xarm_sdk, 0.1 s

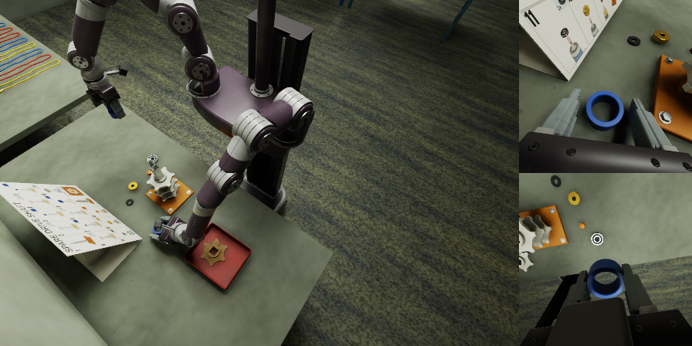R 325 -395 315, 0 1 -100, -3 -100 -1, 47. L 529 -79 21, 19 -80 -57, -97 -23 0, 68. Base. Camera 585 408 1001, -45 -27 -85, -57 82 4
right.set_servo_cartesian([325.1, -395.0, 314.6, -179.6, -0.2, -1.6])
right.set_gripper_position(421)
left.set_servo_cartesian([528.8, -79.3, 21.4, -179.7, -55.4, -76.7])
left.set_gripper_position(614)
base.move(0.0, 0.0, 0.0)

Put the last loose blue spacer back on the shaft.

right.set_servo_cartesian([325.4, -395.0, 314.6, -179.6, -0.2, -1.6])
right.set_gripper_position(332)
left.set_servo_cartesian([529.0, -78.9, 21.3, -179.7, -55.4, -76.6])
left.set_gripper_position(89)
